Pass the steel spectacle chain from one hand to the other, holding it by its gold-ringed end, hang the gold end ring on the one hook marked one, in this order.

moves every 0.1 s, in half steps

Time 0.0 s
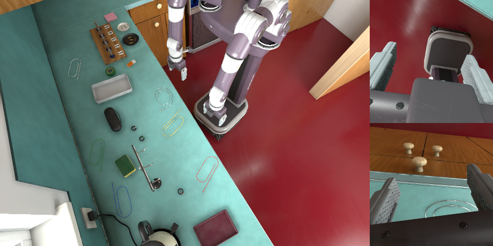C565 R485743444501600501569500428094e496620462 L532744369500600500431500572094e553625396

R500498502 L500498502
B501502500
B504507500
B507515500
B511523500
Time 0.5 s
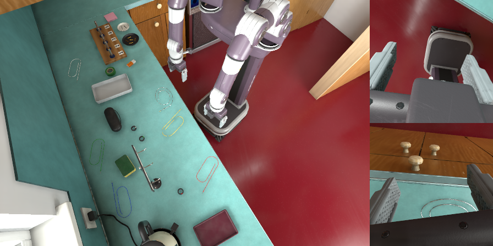C565 R486743440501600501569500428094e497620458 L533743365501600500431501572094e554625392

B514530500
B518537500
B521543500
B523548500
B525553500
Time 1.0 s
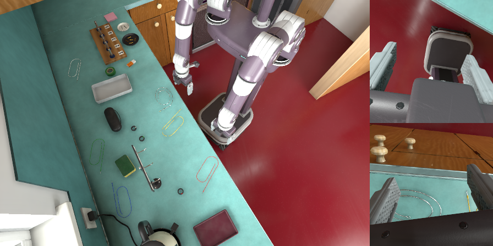C565 R494743415501600501569500428094e505620436 L541744341501600500431500572094e561625370

R504498500 B527556500
B529559500
B529561500
B530563500
B531564500
